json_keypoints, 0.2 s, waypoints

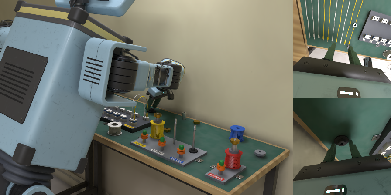R 615 109 25, -1 43 -90, -100 -1 0, 41. L 360 365 161, -1 0 -100, 0 -100 0, 39. Base. Camera -641 -1011 605, 70 64 -30, 68 -73 3
{"right": {"points": [616.4, 56.9, 132.8, 645.8, 109.2, 24.5, 585.2, 108.6, 24.7]}, "left": {"points": [360.8, 364.3, 280.5, 360.1, 335.0, 160.4, 360.1, 394.5, 160.6]}, "base": [0.0, 0.0, 0.000]}

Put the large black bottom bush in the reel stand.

{"right": {"points": [617.1, 56.9, 128.1, 646.7, 109.1, 19.9, 586.0, 108.6, 20.1]}, "left": {"points": [360.5, 364.2, 280.6, 360.0, 334.9, 160.5, 360.0, 394.4, 160.8]}}
